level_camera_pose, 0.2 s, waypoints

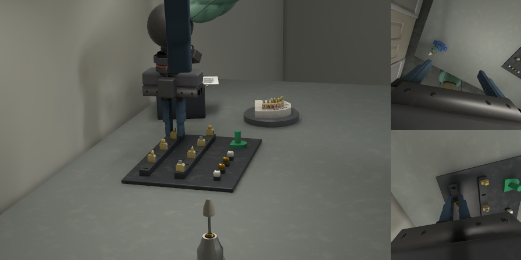R -55 400 1235, 0 100 0, 96 0 -29, 13. L -19 119 627, 0 100 0, -1 0 100, 110. Base. Camera 437, -1 31 95, 100 4 0
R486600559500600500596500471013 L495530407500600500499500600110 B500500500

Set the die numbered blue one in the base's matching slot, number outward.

R486599559500600500596500471000
